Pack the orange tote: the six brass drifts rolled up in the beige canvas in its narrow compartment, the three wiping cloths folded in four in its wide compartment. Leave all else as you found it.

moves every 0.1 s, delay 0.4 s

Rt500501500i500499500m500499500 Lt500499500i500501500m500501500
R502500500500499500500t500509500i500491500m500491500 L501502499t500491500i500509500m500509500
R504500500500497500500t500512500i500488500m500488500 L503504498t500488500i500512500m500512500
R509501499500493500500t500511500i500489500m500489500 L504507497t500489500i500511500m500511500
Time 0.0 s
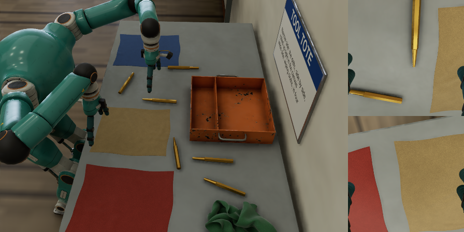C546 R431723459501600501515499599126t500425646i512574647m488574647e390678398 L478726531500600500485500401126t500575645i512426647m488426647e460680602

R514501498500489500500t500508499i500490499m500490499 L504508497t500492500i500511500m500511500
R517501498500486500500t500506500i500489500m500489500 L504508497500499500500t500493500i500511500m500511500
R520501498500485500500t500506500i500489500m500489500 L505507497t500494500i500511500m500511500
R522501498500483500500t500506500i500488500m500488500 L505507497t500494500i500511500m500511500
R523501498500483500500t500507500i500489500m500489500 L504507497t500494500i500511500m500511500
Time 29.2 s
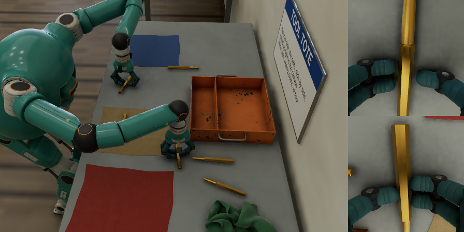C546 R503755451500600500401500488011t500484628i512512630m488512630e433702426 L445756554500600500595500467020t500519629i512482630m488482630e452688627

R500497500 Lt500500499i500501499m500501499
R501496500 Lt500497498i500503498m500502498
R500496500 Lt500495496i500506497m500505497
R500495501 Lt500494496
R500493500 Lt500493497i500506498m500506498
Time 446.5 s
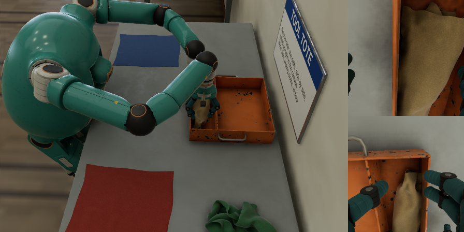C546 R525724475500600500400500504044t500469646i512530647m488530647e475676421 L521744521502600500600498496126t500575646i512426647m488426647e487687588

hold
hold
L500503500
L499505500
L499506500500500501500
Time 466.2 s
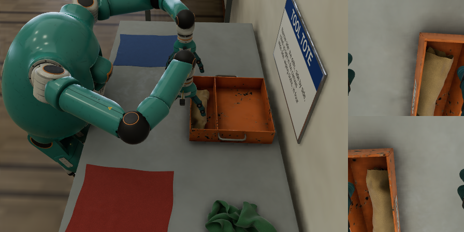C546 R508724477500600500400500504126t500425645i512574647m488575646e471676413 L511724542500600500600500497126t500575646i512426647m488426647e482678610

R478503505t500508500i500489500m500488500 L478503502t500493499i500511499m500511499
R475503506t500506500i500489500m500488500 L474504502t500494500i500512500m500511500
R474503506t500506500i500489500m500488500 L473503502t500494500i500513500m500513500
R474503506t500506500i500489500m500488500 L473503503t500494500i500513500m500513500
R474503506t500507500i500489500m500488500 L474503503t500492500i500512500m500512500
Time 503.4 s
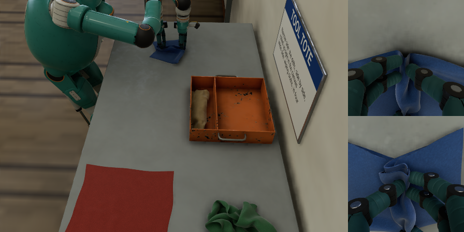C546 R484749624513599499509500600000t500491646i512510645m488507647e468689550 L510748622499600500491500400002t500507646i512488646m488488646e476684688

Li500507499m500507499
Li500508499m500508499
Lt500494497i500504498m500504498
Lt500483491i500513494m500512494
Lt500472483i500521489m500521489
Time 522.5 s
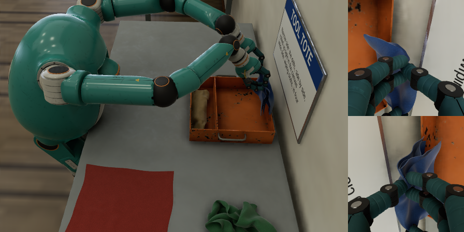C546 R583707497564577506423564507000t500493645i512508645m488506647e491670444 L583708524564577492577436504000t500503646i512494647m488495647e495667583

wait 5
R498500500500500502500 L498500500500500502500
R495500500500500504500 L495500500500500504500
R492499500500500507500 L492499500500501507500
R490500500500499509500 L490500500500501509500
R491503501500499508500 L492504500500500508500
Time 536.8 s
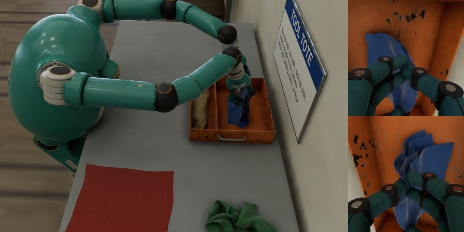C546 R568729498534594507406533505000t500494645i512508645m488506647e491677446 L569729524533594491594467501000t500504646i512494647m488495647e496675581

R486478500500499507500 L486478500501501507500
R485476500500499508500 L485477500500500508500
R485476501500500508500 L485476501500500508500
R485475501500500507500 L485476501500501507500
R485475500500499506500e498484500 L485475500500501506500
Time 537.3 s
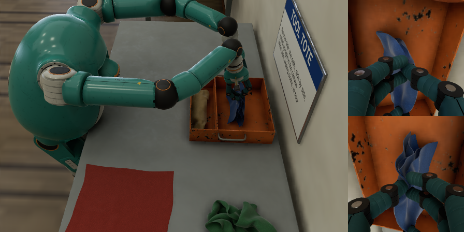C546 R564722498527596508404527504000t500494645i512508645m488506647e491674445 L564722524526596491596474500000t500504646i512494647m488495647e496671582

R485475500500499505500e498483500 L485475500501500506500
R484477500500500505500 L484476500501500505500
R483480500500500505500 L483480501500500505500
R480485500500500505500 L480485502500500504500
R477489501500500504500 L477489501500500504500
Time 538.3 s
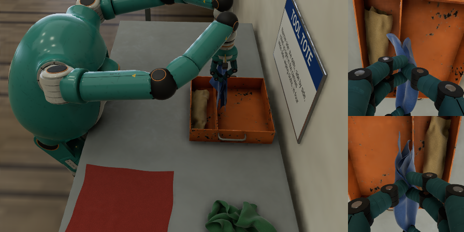C546 R543699498506599508400506503000t500494645i512508645m488506647e490662443 L544699525505599491600494499000t500504646i512494647m488495647e494659584

R479504501500500502500e498501490 L478503501500500503500
R484507500 L484506500e498500508
R489509500500500502500 L489509500
R493511500 L493511500500500501500
R496513500 L496513500
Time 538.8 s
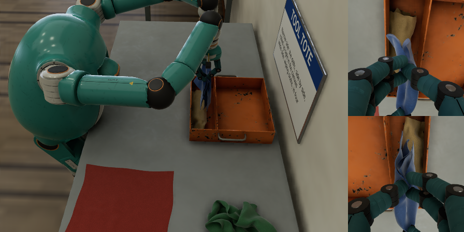C546 R529699499502600508400502503000t500494645i512508645m488506647e489664435 L529699525501600491600498498000t500504646i512494647m488495647e493660592

R499512500 L499513500
R500510500 L500511500
R499509500 L499508500
R499507500 L499506500
R500503500
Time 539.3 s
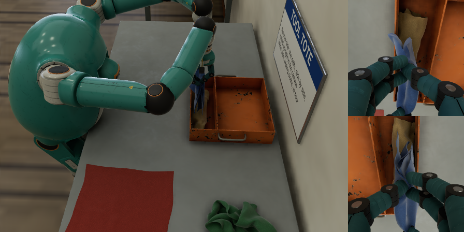C546 R524704499500600508400500503000t500494645i512508645m488506647e488666432 L525705525500600491600500498000t500504646i512494647m488495647e492662595

hold
hold
hold
hold
hold
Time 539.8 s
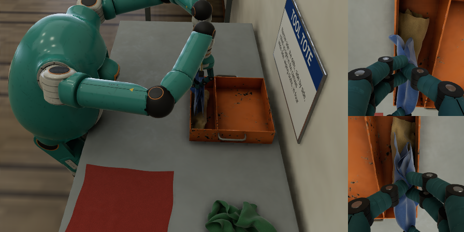C546 R524708499500600508400500503000t500494645i512508645m488506647e488668431 L524708525500600491600500498000t500504646i512494647m488495647e492664596

hold
hold
hold
hold
hold
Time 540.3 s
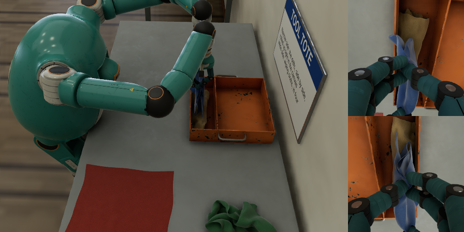C546 R524708499500600508400500503000t500494645i512508645m488506647e488668431 L524708525500600491600500498000t500504646i512494647m488495647e492664596

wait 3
R503501500 L503501500
R506501500 L506502500
R509502500500500499500 L510502500500500499500
R512503499500500498500 L513502500
R516504499500500498500 L515503499500499498500
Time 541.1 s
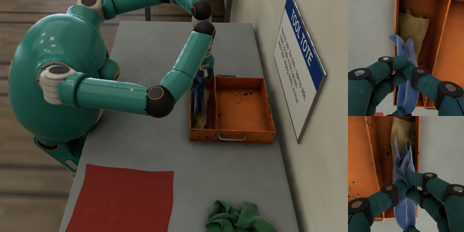C546 R524708499500600508400500503000t500494645i512508645m488506647e488668431 L524708525500600491600500498000t500504646i512494647m488495647e492664596

R519504500500500498500 L518504499500499497500
R520504501500500497500 L520505499500500497500
R520506500500500497500 L521506500500500497500
R520508499500500496500 L521508500500499496500
R520510499500500496500 L519510499500499496500
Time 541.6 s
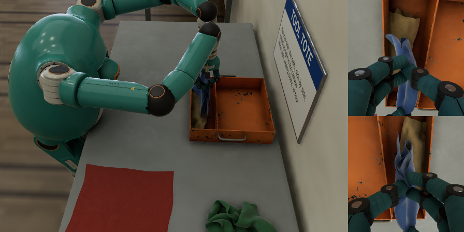C546 R531709499502600508400502503000t500494645i512508645m488506647e489669433 L531709525502600491600498498000t500504646i512494647m488495647e493664594

R519512500500501495500 L518512499500500495500
R518513500500501494500 L518513500500500494500
R517513500500500494500 L518514499499499494500
R517513500500500494500 L518513499499499494500
R518514500500501494500 L518513499500500494500
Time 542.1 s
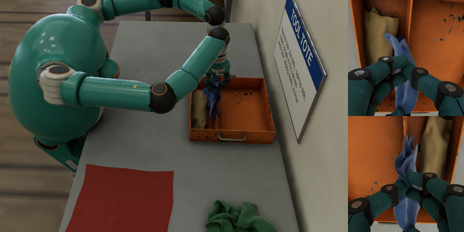C546 R542713498508599508400508503000t500494645i512508645m488506647e490670437 L542714525508599491600492499000t500504646i512494647m488495647e494666590

R518514499500501494500 L518513500500500494500
R517514499500500494500 L517514500500499494500
R516513500500500494500 L516513499500499494500
R515512500500501494500 L515512499499499495500
R514510500500501495500 L514510500499499495500
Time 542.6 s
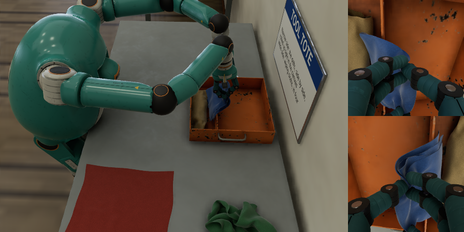C546 R551720498519598508402519504000t500494645i512508645m488506647e490674439 L552721524519598491598481499000t500504646i512494647m488495647e495670588

R513509500500500495500e500502502 L512509500500500495500
R511508500500500496500e500501501 L511508499500500496500
R509507500500500496500 L510507499500499496500
R508506500500500497500 L508507500500499497500
R506504500500500498500 L506504500500500497500
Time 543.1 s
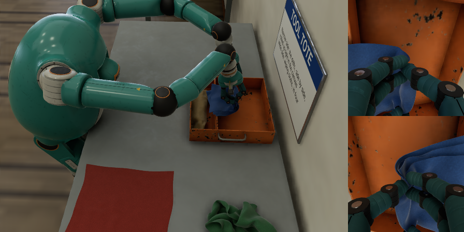C546 R559726498528596507404527505000t500494645i512508645m488506647e491677441 L560727524527596491596473500000t500504646i512494647m488495647e495673586

R504503500500500498500 L504503500
R502502500 L502502500
hold
L500500500
R500500500
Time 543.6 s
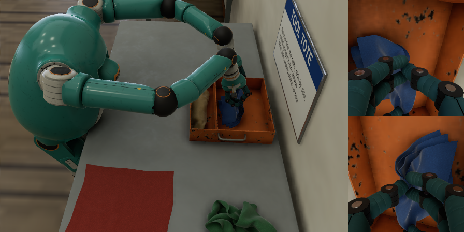C546 R564730498533594507406533505000t500494645i512508645m488506647e491678442 L565730524533594491594466500000t500504646i512494647m488495647e495676585

hold
R501500500
R502501500500500499500 L503500500500500499500
R505501500 L505501500500499498500
R508502500500501498500 L507502499500499497500
R510501500500501496500 L509502499500500497500
R511502500500500495500 L512503500500500496500
R512503500500500496500 L513503500500499495500
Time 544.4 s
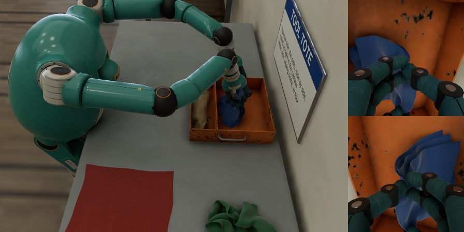C546 R565730498535593507406535505000t500494645i512508645m488506647e491679442 L566731524534594491594466500000t500504646i512494647m488495647e495676585

R513504500500500496500 L513504500500499495500
R514505500500500495500 L513505500499500495500
R512507500500501494500 L512507499499500495500
R511509500500501494500 L511509499500499495500
R510510500500500494500 L510510499500499494500
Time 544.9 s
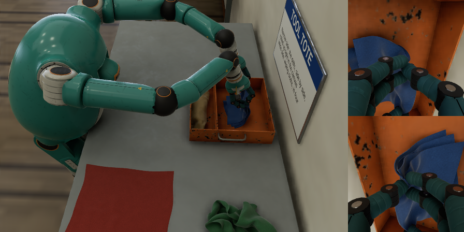C546 R570731498540592507408539505000t500494645i512508645m488506647e491680445 L570732524539592491592461501000t500504646i512494647m488495647e496677582

R510511500500500494500 L510511500500499494500
R509512500500501494500 L510511500500500494500
R509512500500501495500 L509512500500500494500
R508512500500500495500 L508512499499499495500
R507511500500500495500 L507511499499499496500
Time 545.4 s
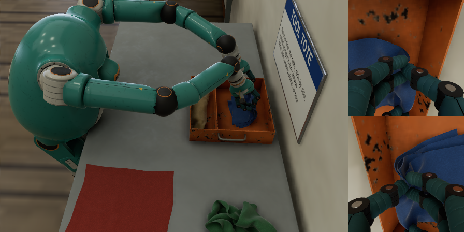C546 R577735498549587507413549506000t500494645i512508645m488506647e491683447 L578736524549587491587451502000t500504646i512494647m488495647e496680580

R506510500500500496500 L506510500500500496500
R505509500500500497500 L505509500500500496500
R504508500500501497500 L504508500500499497500
R504507500500501497500 L504507500500499497500
R503506500500500498500 L503506500
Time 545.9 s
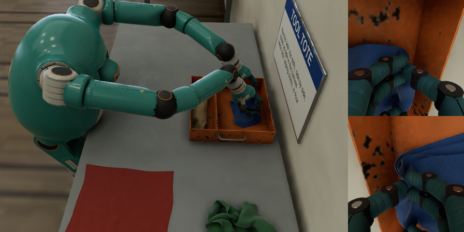C546 R582741498556582506417556507000t500494645i512508645m488506647e491687448 L582741524556582491583444503000t500503646i512494647m488495647e495684579

R503505500 L503505500
R502502500500500499500 L502502500500500499500
hold
hold
hold
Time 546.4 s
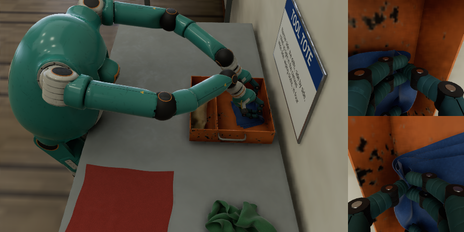C546 R584745498561579505421560507000t500494645i512508645m488506647e490690449 L585745524561579492579439504000t500503646i512494647m488495647e495687578

R500502500 L500502500
R500504500 L500504500
R500505500 L500505500
R500505500 L500505500
R500504500 L500505500
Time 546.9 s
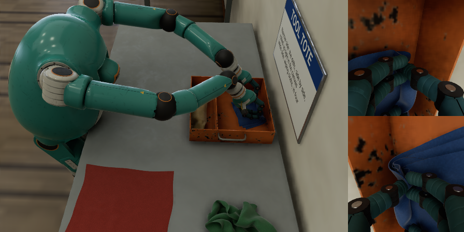C546 R585746498562579506421561507000t500494645i512508645m488506647e490690449 L585746524562578492579439503000t500503646i512494647m488495647e495687578

R501503499 L500504500
R501503499
hold
hold
R498501500500500501500 L498502500500500501500
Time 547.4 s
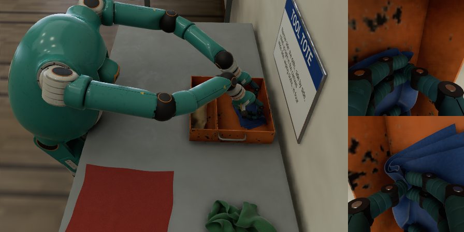C546 R585748498562579506421561507000t500494645i512508645m488506647e490691450 L585748523562578492579438504000t500504646i512494647m488495647e495688577

R496501500500500502500 L496501501500500502500
R494500499500500503500 L494500501500500503500
R492500499500500504500 L492500501500501504500
R490500500500500505500 L490500501501501505500
R488501501500499505500 L489500500501500506500
R487501500500499505500 L488500500500500506500
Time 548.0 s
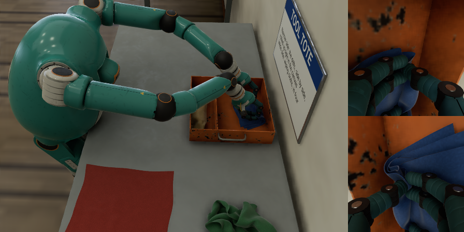C546 R584748498561579506421560507000t500494645i512507645m488506647e490691449 L584749524561579492579439504000t500504646i512494647m488495647e495689578

R487501499500500506500 L487500500500501506500
R488500500500500506500 L488501501500501506500
R489500501500499506500 L489500501500500505500
R490501500500499505500 L490500501500500505500
R491501500500500504500 L491501500500500504500
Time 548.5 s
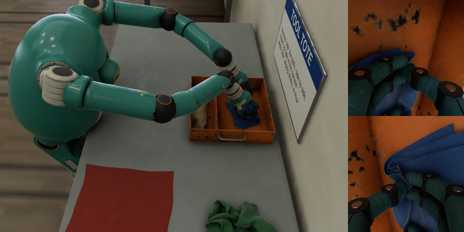C546 R579748498555583506417555506000t500494645i512508645m488506647e490690446 L579748524554583492584446503000t500504646i512494647m488495647e495687580

R492501499500500504500 L492501500501500504500
R494501499500500503500 L493501500500501503500
R495501500500500503500 L495501500500501503500
R496501500 L496501501
hold
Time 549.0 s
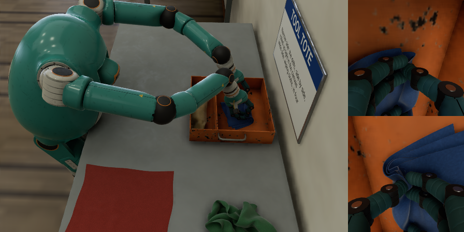C546 R573748498547588507412547506000t500494645i512508645m488506647e490690444 L573748524546588491589454502000t500504646i512494647m488495647e495686583

R499501500500500501500
L500501500500500501500
hold
hold
R501499500t500527482i500482491 L501499500i500525486m500524486
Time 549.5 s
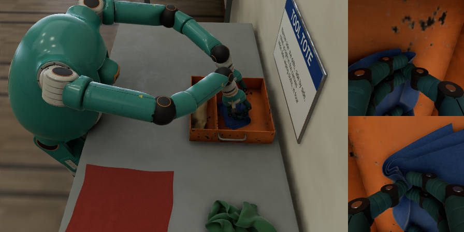C546 R569748498543590507410543506000t500494645i512508645m488506647e490689444 L570748524543590491590457501000t500504646i512494647m488495647e495686583

R501497500t500518489i500490495m500484491 L501497500t500480486i500516491m500515491
R501495500t500498498i500504500m500502497e501493500 L501495500t500502496i500497497m500496497
R502494500t500484501i500514502m500515499 L502494500t500518499i500484499m500483499
R504494501t500481501i500515502m500517500 L503494500t500521500i500482500m500481500
R504496501t500483502i500513502m500516501 L504496500t500519501m500484501
